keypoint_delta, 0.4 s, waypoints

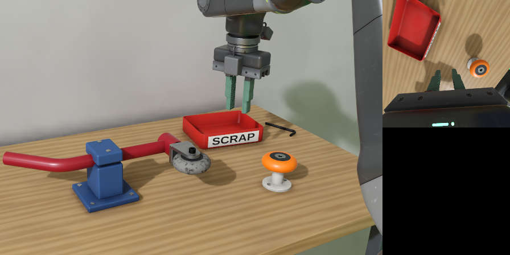R 115 339 976, 1 100 0, 82 0 -57, 28. Base. Camera 476, 2 37 93, 100 -4 0

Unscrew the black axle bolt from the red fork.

R445496408520500515479500482 B500500500
